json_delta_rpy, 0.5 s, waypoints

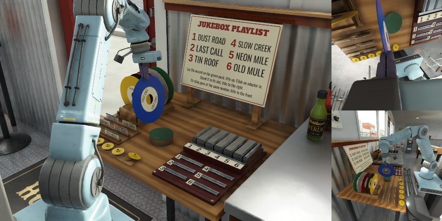R 545 241 234, -3 -21 -98, 6 -98 20, 1. Base. Camera -249 -561 647, 67 60 -44, 65 -76 -3

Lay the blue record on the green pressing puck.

{"arm": {"position": {"x": -32.1, "y": -18.8, "z": -23.5}, "rotation": {"roll": -21.0, "pitch": -5.7, "yaw": 36.1}, "grip": 0.00}, "base": {"forward": 0.0, "left": -0.2, "turn_left": 0.0}}
